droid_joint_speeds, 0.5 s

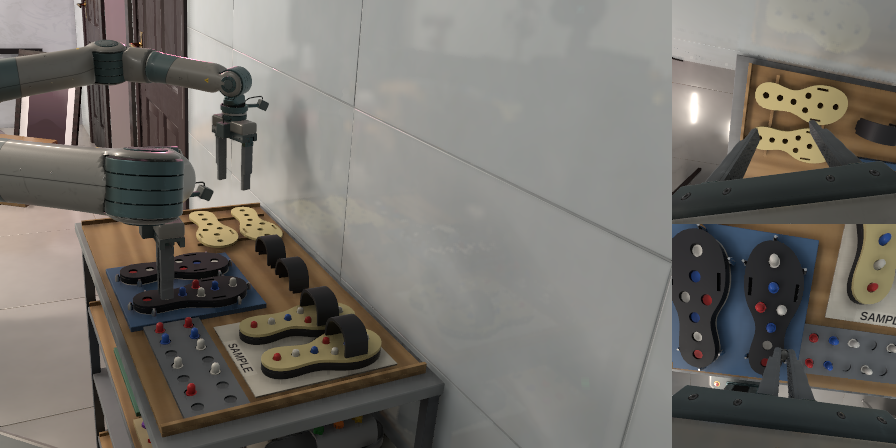R joints 100 52 -109 131 -93 77 -101, 459 -246 70, 0 0 -100, -1 -100 0, 12. L joints 97 24 -98 68 -83 87 -118, 746 180 135, 0 0 -100, 32 -95 0, 90. Torso joints 654. Base. Camera 173 -1457 726, 44 81 -38, 89 -45 7

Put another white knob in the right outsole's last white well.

[-0.07, -0.11, -0.01, -0.04, -0.07, -0.04, 0.09, 1.00, 0.00, 0.00, 0.00, 0.00, 0.00, 0.00, 0.00, 0.30, 0.001, 0.000, 0.000, 0.000]
